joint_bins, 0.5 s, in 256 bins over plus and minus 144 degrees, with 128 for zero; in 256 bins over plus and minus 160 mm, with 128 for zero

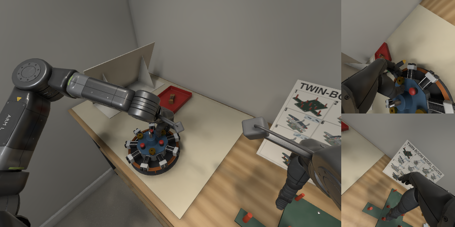R joints 113 49 -66 103 -103 99 -131, 528 -232 1074, 0 0 -100, 100 0 0, 96, tips 15 -12 123, 21 106 124, 4 106 125, -13 107 122, -28 104 102. L joints 132 31 -114 105 82 -82 78, 530 151 940, -13 19 -97, -98 -18 9, 28, tips 15 -25 124, 24 -68 126, 6 -68 126, -10 -40 66, -21 -38 58. Torso joints 179. Base. Camera 282 -162 1398, 51 53 -68, 67 -74 -8

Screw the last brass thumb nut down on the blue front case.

128 128 128 128 128 128 128 255 128 128 128 128 128 128 128 128 128 128 128 128 128 128 128 124 114 125 107 144 107 164 69 128 126 128 128 130 128 128 130 129 128 128 128 128 128 128 128 128 128 128
